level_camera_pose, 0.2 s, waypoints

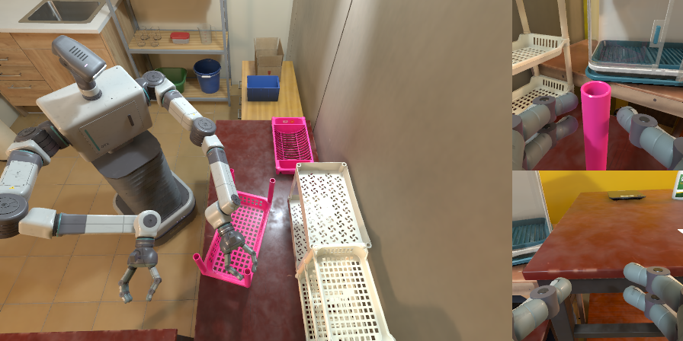R -350 884 137, 4 26 -96, -100 -1 -4, 46, tips 0 -32 145, 12 31 147, -12 31 147. L -11 915 221, 48 24 -85, -88 5 -48, 34, tips 0 26 146, 12 -25 147, -12 -25 147. Camera 1138, 2 81 58, 100 -3 0
R412721284504526404400499496046t500500500i500500500m500500500 L497729305548524415412505452034t500500500i500500500m500500500

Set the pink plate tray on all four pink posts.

L496728307548524415412505452044t500506500i500494500m500495500
